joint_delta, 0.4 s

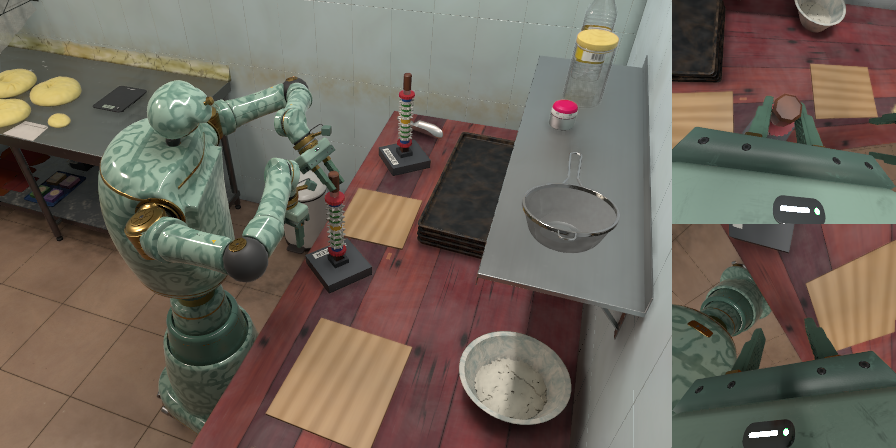R joints 111 34 -91 123 139 -109 -115, 362 -104 1092, 1 0 -100, 86 -52 1, 56. L joints 98 41 -76 129 90 -91 -94, 471 65 1148, 60 -37 -71, -52 -85 0, 30. Torso joints 346. Base. Camera 614 -1205 2120, -9 75 -66, 100 8 -4

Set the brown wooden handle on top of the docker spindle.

L499500500500499501499520 B500500500
